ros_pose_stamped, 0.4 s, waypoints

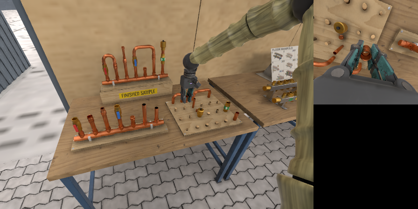R 797 -370 152, 0 0 -100, -3 100 0, 23. Base. Head -14 37. Camera 135 -22 650, 78 -19 -60, -24 -97 0
pose: {position: {x: 0.7970, y: -0.3702, z: 0.1515}, orientation: {x: -0.016, y: 1.000, z: -0.002, w: 0.002}}
gripper: {position: 0.0230}
base: {forward: 0.0000, left: 0.0000, turn_left: 0.000}
head: {pan: -0.243, tilt: 0.644}

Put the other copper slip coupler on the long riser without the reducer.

pose: {position: {x: 0.7794, y: -0.2312, z: 0.1985}, orientation: {x: -0.015, y: 1.000, z: -0.001, w: 0.001}}
gripper: {position: 0.0000}
head: {pan: -0.242, tilt: 0.645}
